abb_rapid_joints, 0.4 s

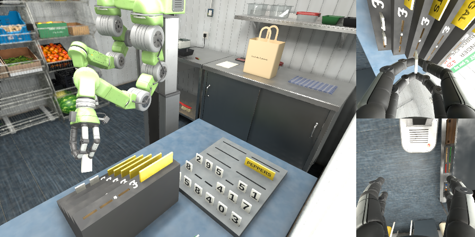R joints -33 -58 96 80 105 165 47, 314 -48 162, 0 0 -100, 0 100 0, 126, tips 18 -74 147, 18 74 147, -18 74 147, -18 -74 147. L joints 20 -17 58 91 16 -117 -67, 493 457 222, 37 56 -75, -34 83 45, 0, tips 18 9 145, 18 -7 145, -18 -4 146, -18 5 146. Torso joints 763. Base. Camera 594 1031 678, -55 -65 -52, -78 63 4
T_ROB_R: MoveAbsJ [-32.5,-57.9,96.2,80.2,104.7,165.0,47.3], vmax, fine, tool0;
T_ROB_R: g_MoveTo 126.1;
T_ROB_R: Set_thumb [18.4,-73.8,146.7];
T_ROB_R: Set_index [18.4,73.6,146.7];
T_ROB_R: Set_middle [-18.4,73.6,146.7];
T_ROB_R: Set_ring [-18.4,-73.6,146.7];
T_ROB_L: MoveAbsJ [20.4,-16.6,57.6,90.6,16.0,-117.1,-66.8], vmax, fine, tool0;
T_ROB_L: g_MoveTo 0.1;
T_ROB_L: Set_thumb [18.0,9.0,145.4];
T_ROB_L: Set_index [18.4,-7.0,145.3];
T_ROB_L: Set_middle [-18.4,-4.4,146.4];
T_ROB_L: Set_ring [-18.4,5.5,146.5];
Set_torso [762.6];
Set_base [0.0,0.0,0.0];

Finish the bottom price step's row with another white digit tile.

T_ROB_L: MoveAbsJ [12.9,-4.3,52.4,72.0,15.8,-119.0,-63.6], vmax, fine, tool0;
T_ROB_L: g_MoveTo 0.0;
T_ROB_L: Set_thumb [18.0,-7.0,137.5];
T_ROB_L: Set_index [18.4,16.5,132.7];
T_ROB_L: Set_middle [-18.4,22.9,130.3];
T_ROB_L: Set_ring [-18.4,-21.4,131.2];
Set_base [0.2,0.0,0.0];
